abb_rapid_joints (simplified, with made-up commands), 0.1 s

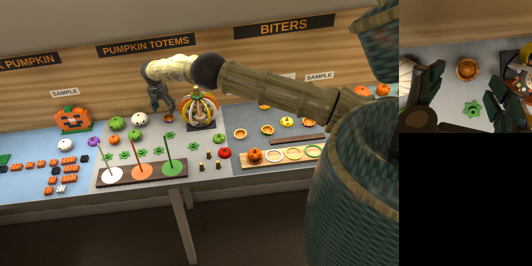R joints 101 -4 -37 47 34 -60 57, 1000 -405 86, 1 -14 -99, -98 -20 1, 77. Torso joints 688. Base. Camera 110 546 1054, 44 -60 -67, -86 -50 -12
MoveAbsJ [100.8,-4.5,-37.1,47.2,34.5,-59.8,56.5], v10, fine, tool0;
g_MoveTo 77.2;
Set_torso [688.1];
Set_base [0.0,0.0,0.0];

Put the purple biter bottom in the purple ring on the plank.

MoveAbsJ [98.8,-4.0,-36.4,46.6,34.7,-57.6,56.5], v300, fine, tool0;
